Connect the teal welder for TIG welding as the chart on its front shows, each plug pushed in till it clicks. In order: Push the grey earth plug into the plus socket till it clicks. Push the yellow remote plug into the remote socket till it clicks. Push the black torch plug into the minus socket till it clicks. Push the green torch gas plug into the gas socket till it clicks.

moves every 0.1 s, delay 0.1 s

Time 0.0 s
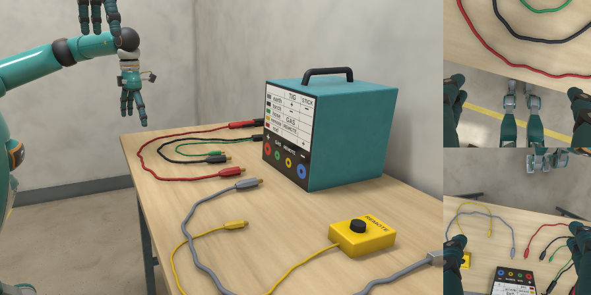C521 R445498405501600501442500581127t500425646i512574647m488574647e419478346 L430567500500600500558500419126t500575645i512426647m488426647e366519536

hold
B501500505
B504500517
B509500533
B513501547
B515501558
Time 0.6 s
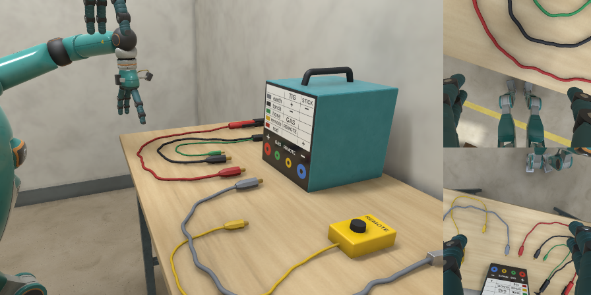C521 R448498417501600501435500576127t500425646i512574647m488574647e427478356 L425567510500600501565500424126t500575645i512426647m488426647e358519540

B517501566
B518501568
B517501565
B515501559
B512501549
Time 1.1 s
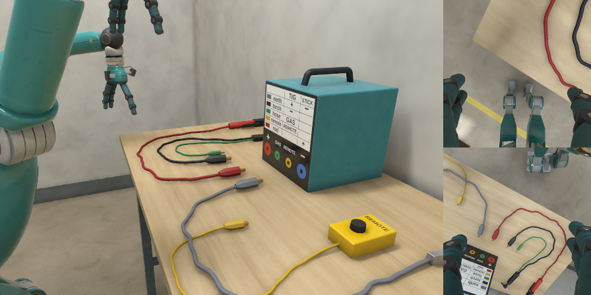C521 R451498451500600501418500558127t500425646i512574647m488574647e445478387 L405568535500600500582500443126t500575645i512426647m488426647e333519548

B509500535
B505500518
hold
hold
hold
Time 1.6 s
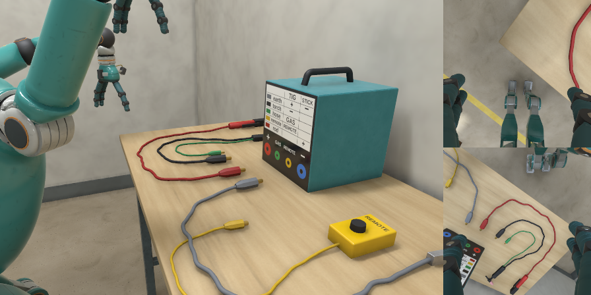C521 R450498460500600501414500552127t500425646i512574647m488574647e448478396 L399567541500600500586500448126t500575645i512426647m488426647e325519549

hold
hold
R504506499500501500500t500504500i500496500m500496500
R509513496501503500500t500512500i500488500m500488500
R516522494501505499500
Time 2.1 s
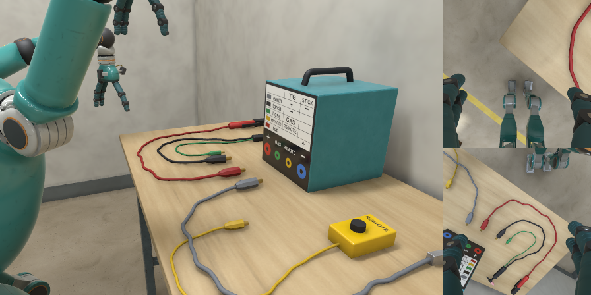C521 R451500459501600501415500553126t500428646i512571647m488571647e449478395 L399567541500600500586500448126t500575645i512426647m488426647e326519549

R522529492501506499500t500510499i500490499m500490499
R526535491501507499500t500507499i500489499m500489499
R528538490502508499500t500506500i500489500m500489500
R529539489502508498500t500506500i500488500m500488500
R529539489502508498500t500506500i500487500m500487500e524533483
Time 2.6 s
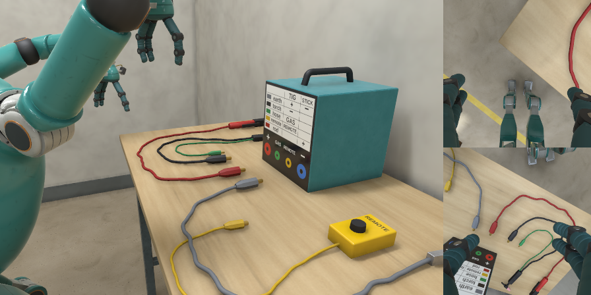C521 R464518455503600504423500564093t500442645i512552646m488552646e460489386 L399567541500600500586500448126t500575645i512426647m488426647e326519549

R527536490502508499500t500508500i500488500m500488500e518529484
R525533491501507499500t500508500i500488500m500488500e514526486
R523531492501506498500t500509500i500489500m500489500e507519487
R521530493501506499500t500509500i500495500m500495500e496505485
R520529492501506499500t500509500i500496500m500496500
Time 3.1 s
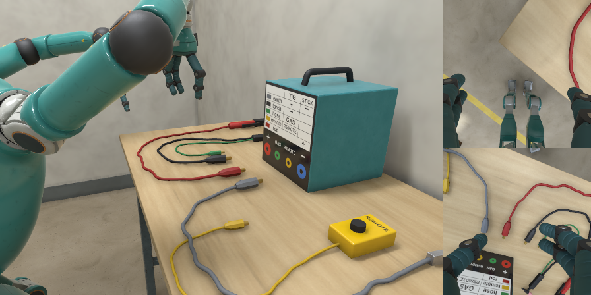C521 R479539450505600507432499574062t500455646i512534647m488534647e469505376 L399567541500600500586500448126t500575645i512426647m488426647e326519549

R523532490501507498500t500511500
R527537490501508498500t500508499i500492499m500492499
R529539490501508499500t500501500i500499500m500499500
R529540489501508499500t500507499i500496499m500496499
R529540489502508498500t500502500i500503500m500503500
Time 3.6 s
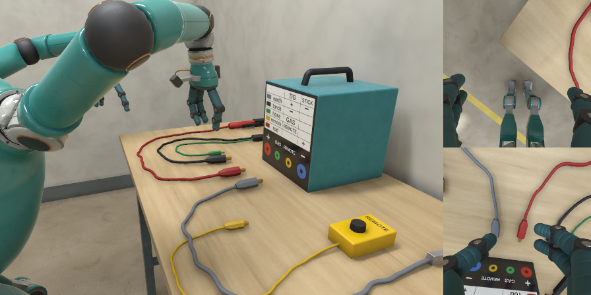C521 R492556446508599508443498582049t500465645i512530646m488530646e464502371 L399567541500600500586500448126t500575645i512426647m488426647e326519549

R529539489502508498500
R526536490502508498500
R523532492501507498500
R518524494501505499500
R512516496501503499500
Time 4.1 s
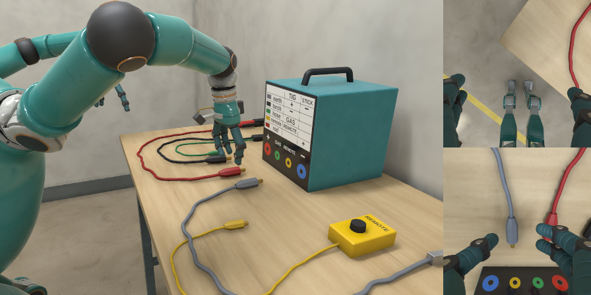C521 R507577440512599510455497589048t500467645i512532646m488532646e465503372 L399567541500600500586500448126t500575645i512426647m488426647e326519549

R506508498500502499500
hold
R500500500
hold
R500500500t500502501i500498501m500498501
R503505502t500504501i500496501m500496501
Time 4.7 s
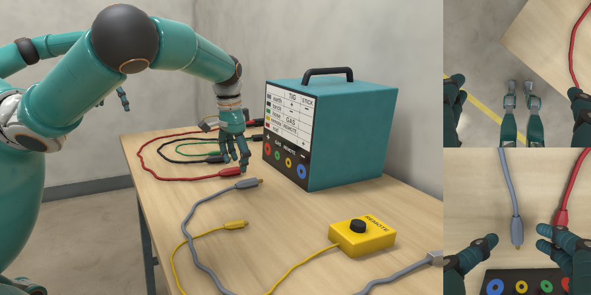C521 R509579440513599509457497590048t500467645i512532646m488532646e465503372 L399567541500600500586500448126t500575645i512426647m488426647e326519549

R507512504t500505500i500495500m500495500
R511520505i500497499m500497499
R514525506501500500500t500513496i500490497m500490497
R512524506t500504500i500497500m500497500
R507519504t500498501i500501501m500501501
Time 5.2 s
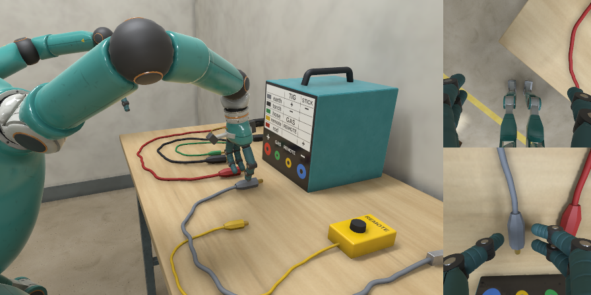C521 R515590443512599510457496590028t500478644i512523645m488523645e471509376 L399567541500600500586500448126t500575645i512426647m488426647e326519549

R504514502
R502512501t500501501i500499501m500499501
R501508501t500505500i500495500m500495500
R501504501
Rt500506500i500495500m500495500
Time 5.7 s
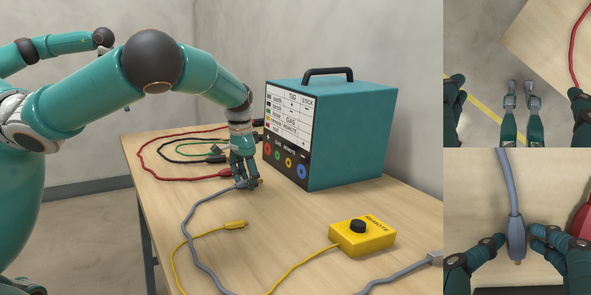C521 R516595444513599510457496590028t500478646i512522647m488522647e473511377 L399567541500600500586500448126t500575645i512426647m488426647e326519549

Rt500505500i500495500m500495500
Rt500500499i500499500m500495500
Rt500514494i500489496m500489496
Rt500532483i500475489m500476489
Rt500544470i500465481m500466481
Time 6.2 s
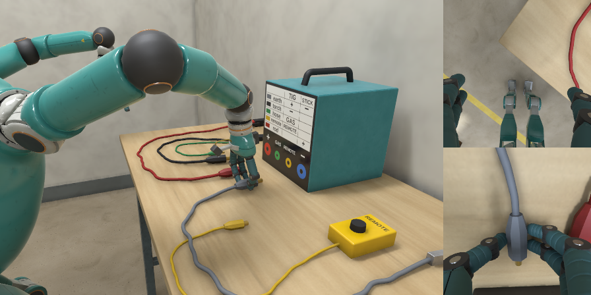C521 R516595444513599510457496590021t500482645i512519646m488519646e474512377 L399567541500600500586500448126t500575645i512426647m488426647e326519549

Rt500543470i500464481m500465481
R500493500m500464480
R500485501t500541471i500463480
R500476508
R501470518500499499500
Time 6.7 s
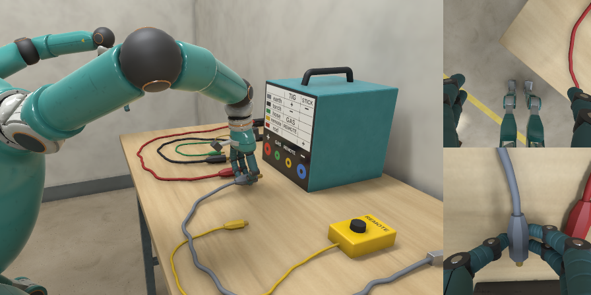C521 R516589445513599510457496590019t500483644i512520646m488519646e473511377 L399567541500600500586500448126t500575645i512426647m488426647e326519549

R502478532
R502491545501499499500
R502499551501499499500
R503501551501499499500e524541539
R504502545
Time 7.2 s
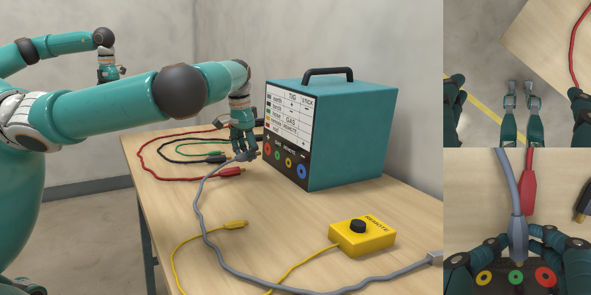C521 R517583466514598512455496589019t500483644i512520646m488519646e482524386 L399567541500600500586500448126t500575645i512426647m488426647e326519549

R505503537501500498500
R507507525
R509508514
R506506506t500540472
hold
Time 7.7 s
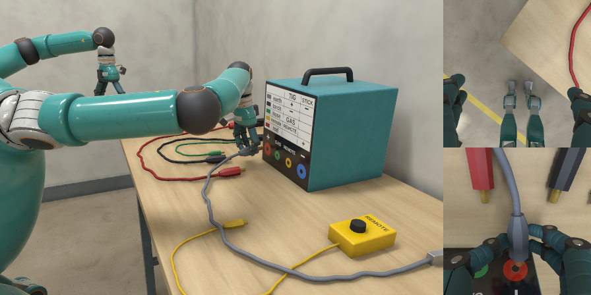C521 R521586481516598512454496589019t500483644i512520646m488519646e488537403 L399567541500600500586500448126t500575645i512426647m488426647e326519549

hold
hold
hold
hold
R502499500499501501500
R504499501498503503500
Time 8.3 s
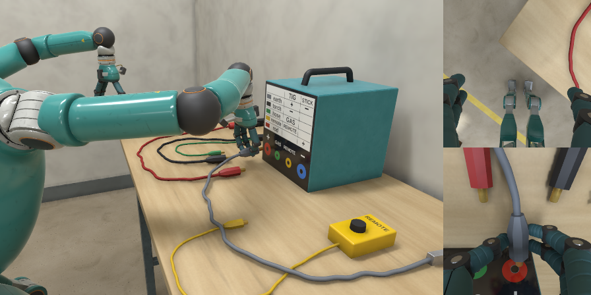C521 R521586481516598512454496589019t500483644i512520646m488519646e488537402 L399567541500600500586500448126t500575645i512426647m488426647e326519549

R505499502498504503500
R505500501498504503500
R506499501499503502500
R505499501499502501500
R504500502t500540473m500463479
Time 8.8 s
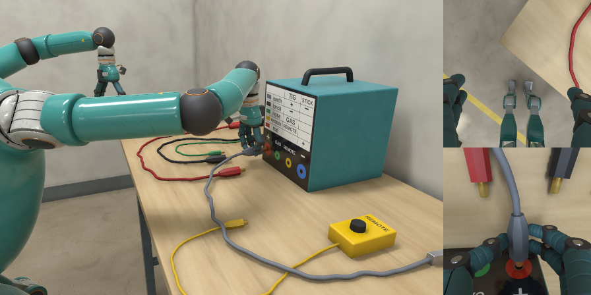C521 R524586481512599508460497592019t500483644i512520646m488519646e489539408 L399567541500600500586500448126t500575645i512426647m488426647e326519549

R504500502
R505500502
R505500502
R505500502
R506500503
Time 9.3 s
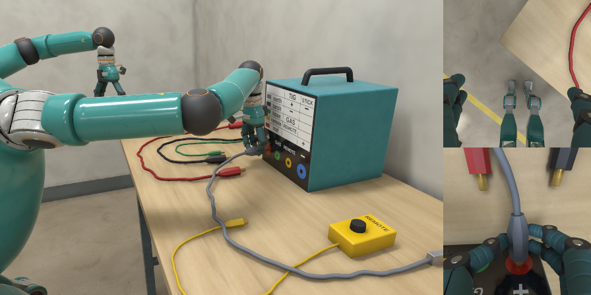C521 R526586482511599508460497592019t500483644i512520646m488519646e489540410 L399567541500600500586500448126t500575645i512426647m488426647e326519549

R507500503
R508500503501500500500
R507500503
R507500504
R509500504
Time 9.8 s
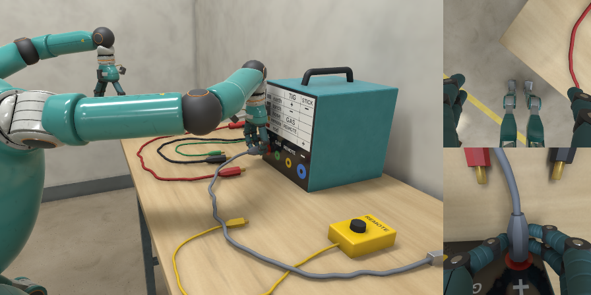C521 R528586483511599508460497592019t500483644i512520646m488519646e489540412 L399567541500600501586500448126t500575645i512426647m488426647e326519549

R510501504
R512501505t500541471i500464481m500465481
R513501505
R510501505
hold
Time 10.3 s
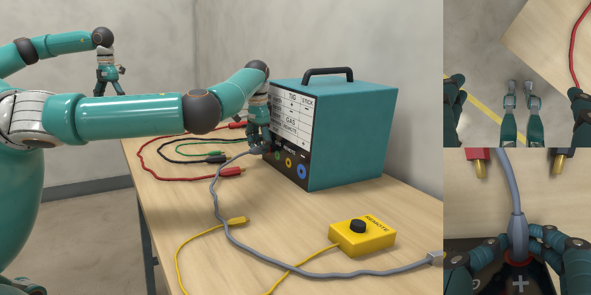C521 R529586483510599508460497592019t500483644i512520646m488519646e489541414 L398567541500600501586500448126t500575645i512426647m488426647e326519549

R509501504
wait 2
R504501502
R499500500
R498500500
hold
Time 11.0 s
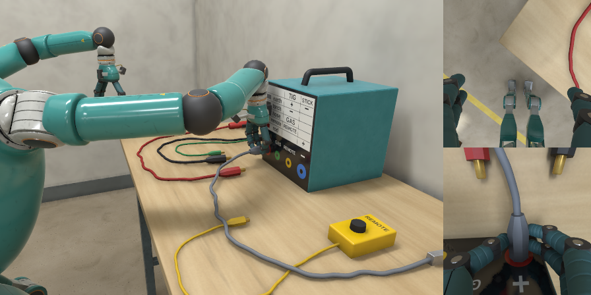C521 R529586483511599508460497592019t500483644i512520646m488519646e489540412 L399567541500600500586500448126t500575645i512426647m488426647e326519549

hold
R499501501t500527485i500477490m500477490
R500501501t500505498i500496499m500496499
Rt500499500i500501500m500501500
R500499500t500498500i500502500m500502500
R499493500t500497500i500503500m500503500
R498487499t500494500i500506500m500506500
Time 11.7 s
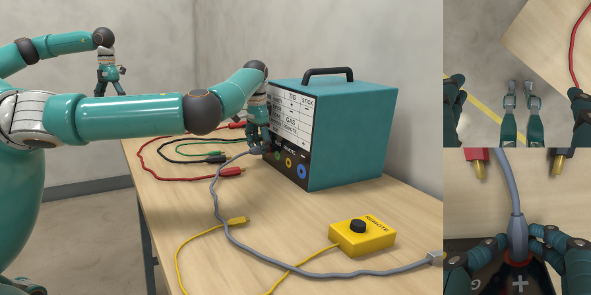C521 R529585483511599508460497592026t500479644i512522647m488522647e489540413 L399567541500600500586500448126t500575645i512426647m488426647e326519549

R499489499t500490501i500507500m500508500e500501501
Rt500492501e501509504
R500501500e501515506
Re500516505
Re500513505
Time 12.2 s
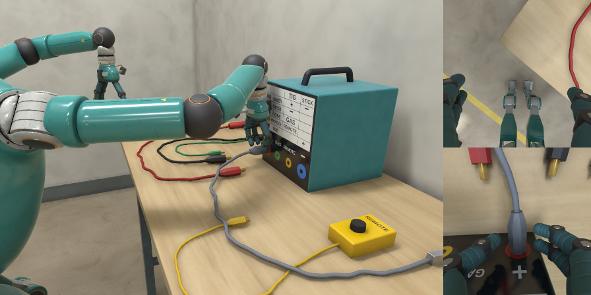C521 R528582483511599509460496592042t500470645i512529647m488529647e489545414 L399567541500600500586500448126t500575645i512426647m488426647e326519549

Re499516505
R499498497i500499500m500499500e499515503
R496487488500501500500t500507499i500494499m500494499e500506494
R491479477t500501500i500499500m500499500
R487486464500501500500t500510497i500492498m500492498
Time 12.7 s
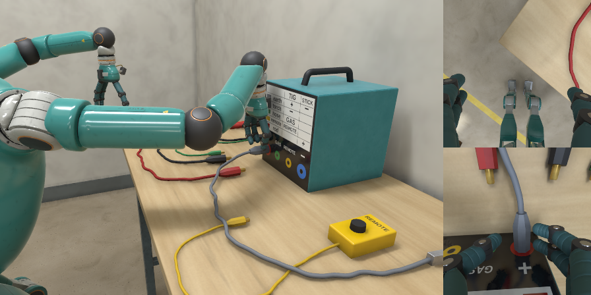C521 R526577478511599509461496592036t500474645i512526646m488527646e489549411 L399568541500600500586500448126t500575645i512426647m488426647e326519549

R486497456500502500500t500498501i500501501m500500501
R487501458
R488500465500501501500i500503501m500503501e491485458
R488501468500501501500e490493463
R489502468500501501500e490504467
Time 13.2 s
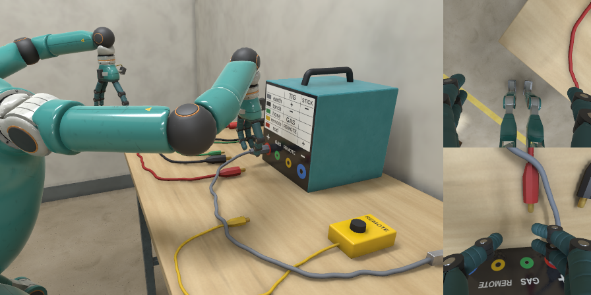C521 R519576457512599509463496593038t500472646i512527647m488527647e485542386 L399567541500600500586500448126t500575645i512426647m488426647e326519549

R490502468500501501500
R490501466
R487503460500501500500e487520470
R486502454500502500500e482520464
R485501450500502500500e480525467
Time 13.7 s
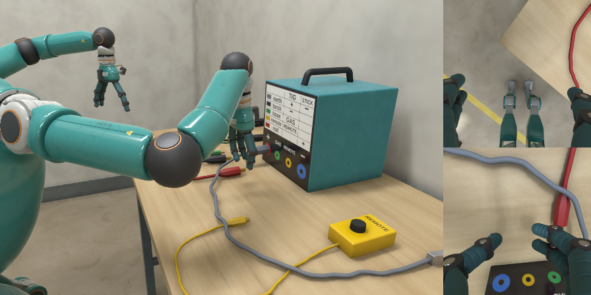C521 R514578439511599510465495593038t500472646i512527647m488527647e480550373 L399568541500600500586500448126t500575645i512426647m488426647e326519549

R484501449500502501500e478528470
R484502450500502501500e475519468
R484502451500503500500e471509464
R484502451e467501462
R484502451500502501500e463494461
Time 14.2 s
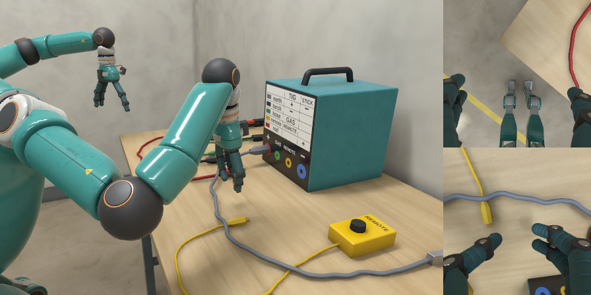C521 R504579409512599511469494595038t500472646i512527647m488527647e462562349 L399567541500600500586500448126t500575645i512426647m488426647e326519549

R485502455e462487463
R487502460e464488469
R491501471500501500500e472487478
R494500482e481486485
R497500491e490491493
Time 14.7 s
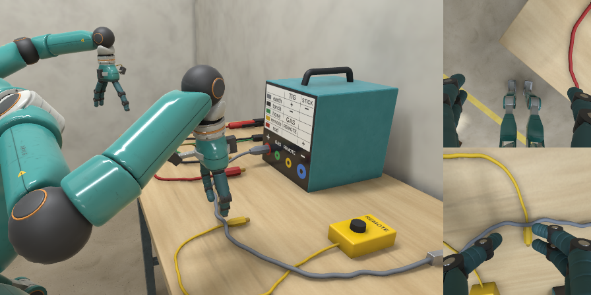C521 R498580391511599511471493595038t500472646i512527647m488527647e447556336 L399567541500600500586500448126t500575645i512426647m488426647e326519549

hold
hold
hold
R502504504t500505500i500496500m500496500e501493500
R505509509499499500500t500511497i500492498m500491498e502483499
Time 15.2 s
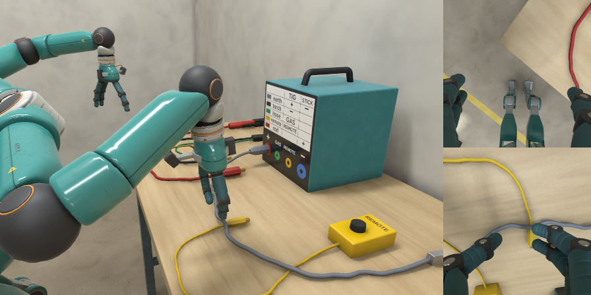C521 R498581390511599511471493595037t500473646i512526647m488526647e444553334 L399567541500600500586500448126t500575645i512426647m488426647e326519549

R508515515499498500500t500503500i500497500m500497500e505478501
R511519520500497500500t500511496i500491497m500491497e510483505
R510519519t500497501i500501501m500501501
R509517515501498499500
R506516510
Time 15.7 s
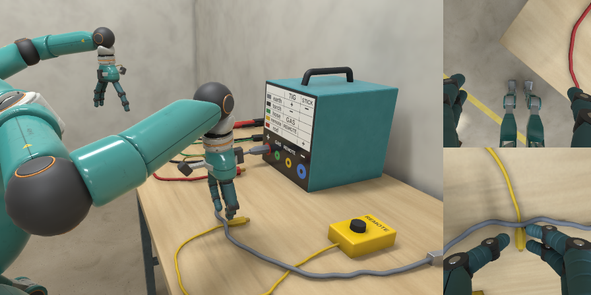C521 R502589398510599510468493594023t500480644i512520646m488520646e448546336 L399567541500600500586500448126t500575645i512426647m488426647e326520549

R503513506500499500500
R502511503m500501500
R502510501t500504500i500495500m500495500
R501507501
Rt500504500i500495500m500494500
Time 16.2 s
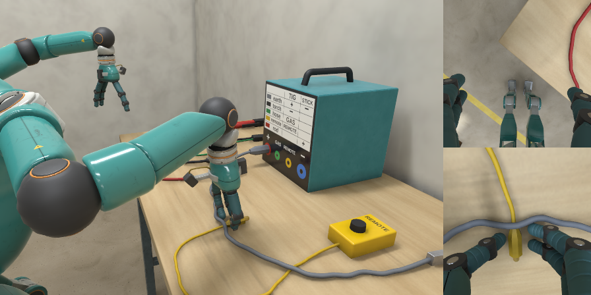C521 R504596401511599511466493594023t500479645i512520647m488519647e451548337 L399567541500600500586500448126t500575645i512426647m488426647e326520549

Rt500504501i500494500m500494500
Rt500499500i500494500m500494500
Ri500494500m500494500
Ri500494499m500499499
Ri500493499
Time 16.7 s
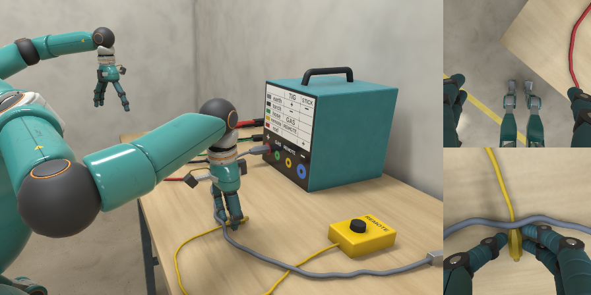C521 R504596401511599511466493594018t500479646i512513647m488513647e451548337 L399567541500600500586500448126t500575645i512426647m488426647e326520549

hold
Ri500494500m500501500
Ri500495500
Rt500507498i500495498m500495499
Rt500523490i500483491m500483493
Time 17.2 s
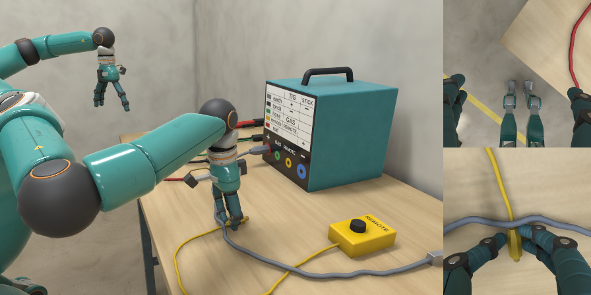C521 R504596401511599511466493594015t500479645i512508647m488513646e451548337 L399567541500600500586500448126t500575645i512426647m488426647e326520549

Rt500529486i500479488m500479490
Rt500531483i500476486m500477488
Rt500532482i500474485m500475487
R500497500
R500492499t500531481i500472483m500476487
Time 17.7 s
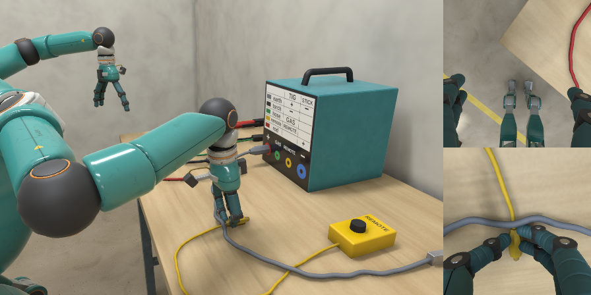C521 R504595401511599511466493594006t500485643i512507646m488509645e451548337 L399567541500600500586500448126t500575645i512426647m488426647e326520549

R501483502t500529484i500474485m500477488
R503473507t500528484m500478488
R508472516t500530482i500473484m500476487
R515481529t500532480i500471482m500474485
R521490539t500533480i500470482
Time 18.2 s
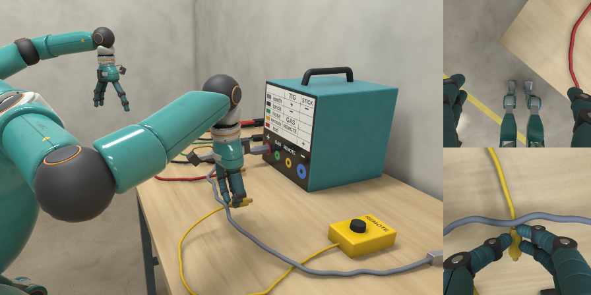C521 R507585406511599511466493594006t500485643i512507646m488509645e455544340 L399567541500600500586500448126t500575645i512426647m488426647e326520549

R522497542500500501500t500533479i500470481m500473485
R522500543t500534478m500472484
R522501543i500469480e526478537
R522501543e522475538
R522501542t500535476i500468479m500471482
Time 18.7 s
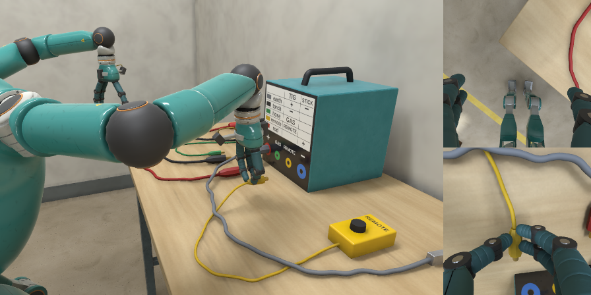C521 R520583431510599510467493594006t500486643i512507646m488509645e473531363 L399567541500600501586500448126t500575645i512426647m488426647e326519549

R522501542
R521500542t500536475i500467478m500470481
R520501537500499500500
R518504529t500518488i500481488m500483490
R516507521501500500500t500517489i500485491m500484492
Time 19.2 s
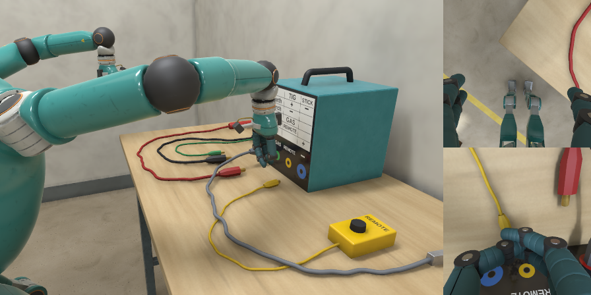C521 R531584452509599510466494594000t500504633i512489636m488493637e480520388 L399567541500600500586500448126t500575645i512426647m488426647e326519549

R511507511t500485512i500515510m500512510
Rt500489511i500515509m500510509
Rt500491509m500508506
R500500500500500500500
hold
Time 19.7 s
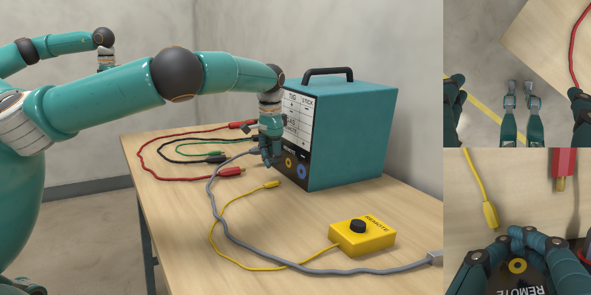C521 R534585455509599511466493594000t500505640i512497644m488498644e480518393 L399567541500600500586500448126t500575645i512426647m488426647e326519549

Ri500508503m500506503
Rt500488505m500507503
hold
Rt500488505i500509504m500508504
hold
Rt500488505i500510504m500509504
Rt500488505
Rt500488505
Rt500488505i500511505m500510505
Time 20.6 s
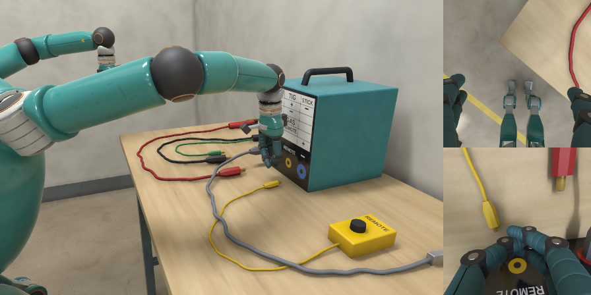C521 R534586455509599510466493594000t500503639i512495643m488496642e480518393 L399567541500600500586500448126t500575645i512426647m488426647e326519549

hold
Rt500489504
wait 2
Rt500490504
Rt500490504
hold
R499499499t500489504m500509504
R496498495500499500500t500481505i500521507m500516505
R493496489500497500500t500470505i500532508m500527505
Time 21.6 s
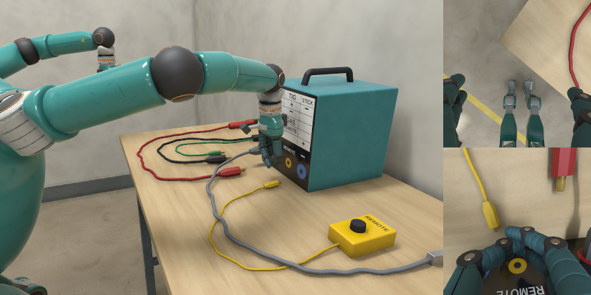C521 R534585454509599510466493594000t500502638i512493641m488499644e480519391 L399567541500600500586500448126t500575645i512426647m488426647e326519549

R489494482500495499500t500464505i500537508m500533505
R486493477501494499500i500539509m500523501
R485492475501493499500t500484502m500510499
R486492478500494500500t500497501i500507499
R490495484500496500500t500501501m500500499
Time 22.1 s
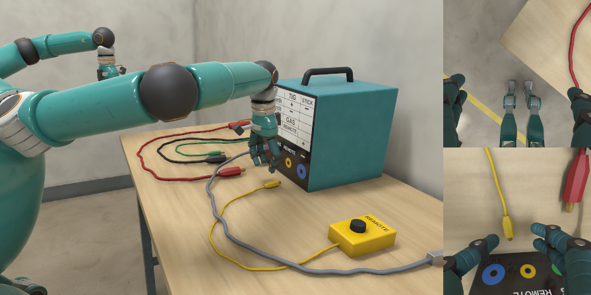C521 R528582445510599513457493590044t500468642i512528649m488530648e478525377 L399567541500600500586500448126t500575645i512426647m488426647e326519549

R494497490500497500500t500502501i500500499m500499499
Rt500502501i500499499
Rt500502501m500499499
hold
Rt500501501m500499500
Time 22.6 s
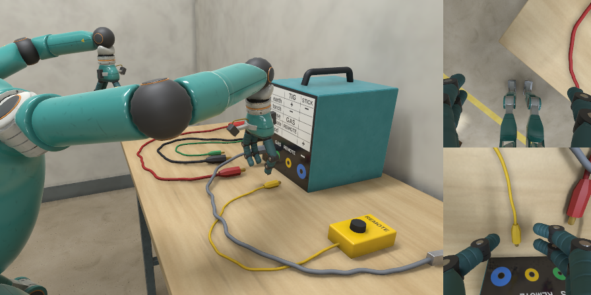C521 R525581440509599513453493588042t500470644i512528647m488528647e477528371 L399567541500600500586500448126t500575645i512426647m488426647e326519549

R501502500t500502501i500495500m500495500
R504508502t500503501
R508515505t500503500
R512522507499500500500t500504501m500498500
R513525507t500504499i500496499m500496499
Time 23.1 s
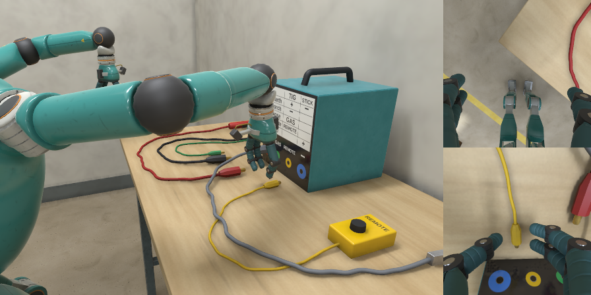C521 R528587442509599512453493588033t500474645i512523647m488524647e478526375 L399567541500600500586500448126t500575645i512426647m488426647e326519549

R510522506t500501500i500499500m500499500
R506517504t500501500
R503514502
R501511501t500504500i500495500m500495500
R501507501t500505500
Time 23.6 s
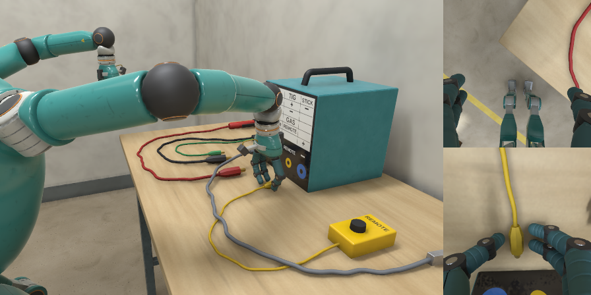C521 R531596444509599512453494588030t500476645i512522647m488522647e479524380 L399567541500600500586500448126t500575645i512426647m488426647e326519549

Ri500494500m500495500
Rt500504500i500495500m500495500
Rt500504500i500495500m500495500
Rt500504500i500494500m500495500
Rt500504500m500495500
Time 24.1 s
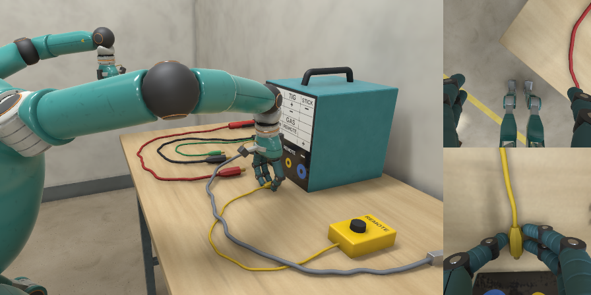C521 R531596444510599512453494588017t500480646i512514647m488514647e479523381 L399567541500600500586500448126t500575645i512426647m488426647e326519549

Rt500499500i500494500m500500499
Rt500504499i500497499m500497499
Rt500523490i500483492m500483492
R500504499t500538477i500472484m500470485
Rt500544469i500465478m500465479
Rt500542469
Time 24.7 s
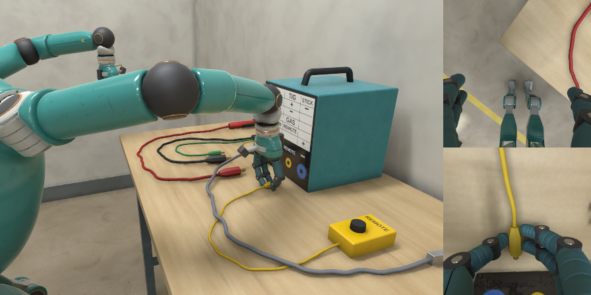C521 R531596445510599512453494588012t500483644i512511646m488512646e479523381 L399567541500600500586500448126t500575645i512426647m488426647e326519549

R500503499500500501500t500541470
R500501499t500541471
R500495499
R500485500
R500471505500501500500t500539474i500467480m500467481
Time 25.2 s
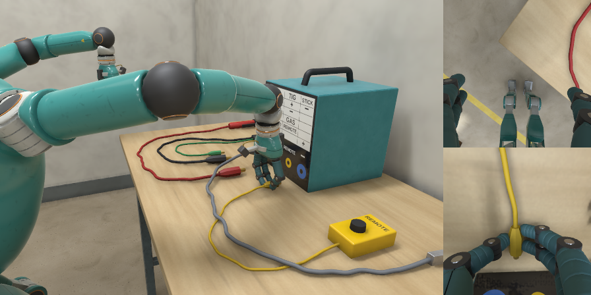C521 R531595444509599512453493588011t500484644i512511646m488512646e479524380 L399567541500600500586500448126t500575645i512426647m488426647e326519549

R500466511500502500500t500534479i500471483m500471484
R502479521499504501500t500530483i500474486m500475487
R505494527499505501500
R507504522
R508508512
